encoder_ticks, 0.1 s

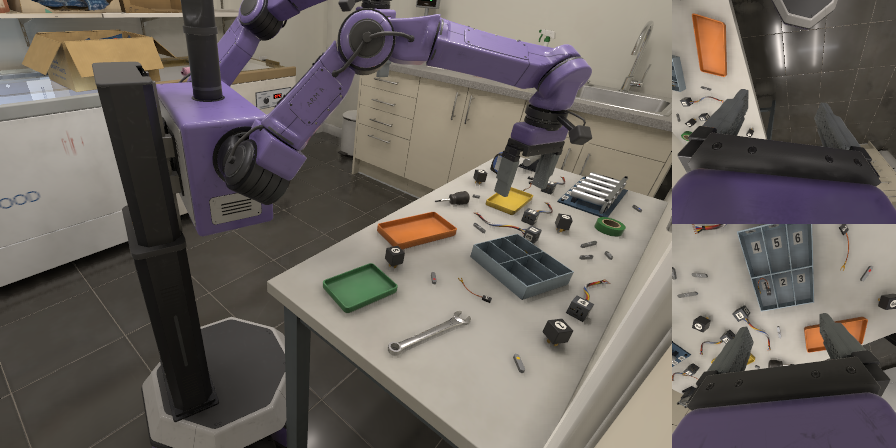R joints 145 4 -35 68 46 -96 -90, 537 -467 170, 0 0 -100, -100 8 0, 94. L joints 143 -6 76 52 91 138 -172, 418 -74 326, 0 0 -100, 0 100 0, 94. Torso joints 621. Base. Camera -144 -879 489, 45 72 -53, 87 -49 5
3693,2094,1650,2821,2568,952,1019,94,3674,1981,2910,2643,3087,3615,90,94,621,0,0,2048

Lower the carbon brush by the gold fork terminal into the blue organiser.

done
